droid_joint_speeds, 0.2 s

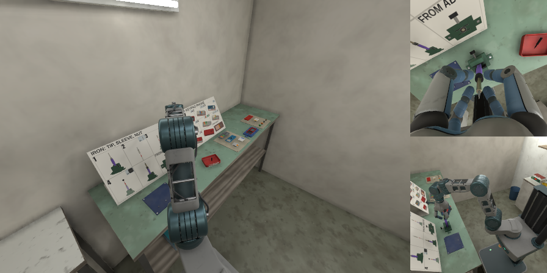R joints 20 16 16 95 -1 70 126, 531 -279 167, 0 1 -100, -94 -33 0, 35, tips 0 -27 157, 28 0 157, 0 27 158, -27 0 158. Torso joints 592. Base. Camera 0 98 734, 56 -61 -56, -74 -68 0

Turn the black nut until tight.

[0.02, -0.03, -0.11, -0.46, -0.03, 0.57, 0.04, 0.77, 0.000, 0.000, 0.000, 0.000, 0.000, 0.000, 0.000, 0.000, 0.000, 0.000, 0.000, 0.000, 0.000, 0.000, 0.000, 0.00]
